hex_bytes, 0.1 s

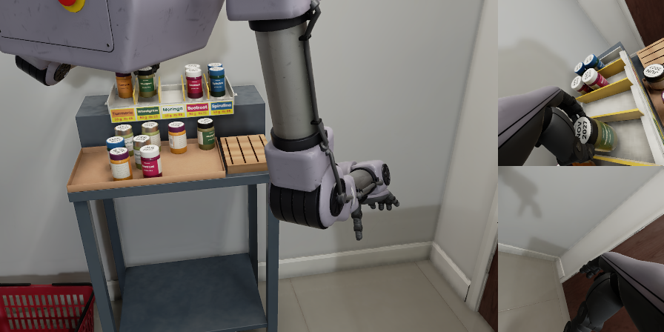R 284 624 923, 27 96 5, 55 -20 81, 96, tips 15 -12 123, 26 105 124, 5 106 125, -16 106 122, -40 102 103. L -330 358 1381, -14 97 17, -76 1 -66, 43, tips 14 -17 124, 23 -75 126, 5 -74 125, -12 -43 56, -28 -40 51. Base. Camera 1365, -1 45 89, 100 2 0

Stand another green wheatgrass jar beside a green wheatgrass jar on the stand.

8008008008008008000008008008008008008008008008008008008008008008007F57EF8227F0816815B51800800800800800800800800800800800800800800800800800800
